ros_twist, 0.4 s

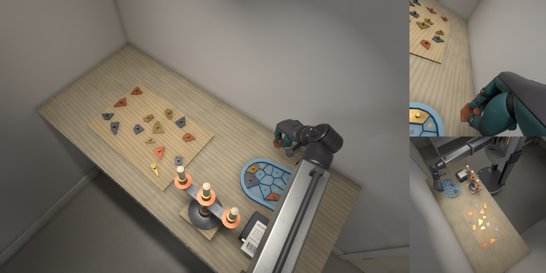R 791 348 195, 1 1 -100, 33 94 1, 6, tips 15 36 122, 23 56 121, 6 58 124, -8 30 73, -17 32 65. Base. Camera 307 217 971, 32 37 -87, 76 -65 1

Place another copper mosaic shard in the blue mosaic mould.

twist: {linear: {x: -0.048, y: -0.057, z: -0.195}, angular: {x: -0.01, y: 0.00, z: 0.68}}
gripper: {position: 0.000}
thumb: {thumb_x: -0.003, thumb_y: -0.001, thumb_z: 0.002}
index: {index_x: 0.000, index_y: 0.000, index_z: 0.000}
middle: {middle_x: -0.002, middle_y: -0.003, middle_z: -0.003}
ring: {ring_x: 0.000, ring_y: 0.000, ring_z: -0.003}
little: {little_x: 0.000, little_y: 0.000, little_z: 0.000}
cmd_vel: {linear: {x: 0.000, y: 0.000}, angular: {z: 0.000}}
